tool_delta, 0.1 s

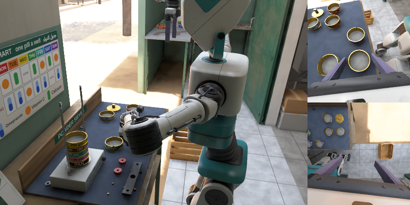R 109 317 1545, 0 100 0, 33 0 94, 128. L -43 695 1011, 11 82 56, 98 0 -18, 100. Base. Camera 1596, 1 43 90, 100 -3 0

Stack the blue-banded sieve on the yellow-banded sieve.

R500500500 L499500503500500500500 B500500500
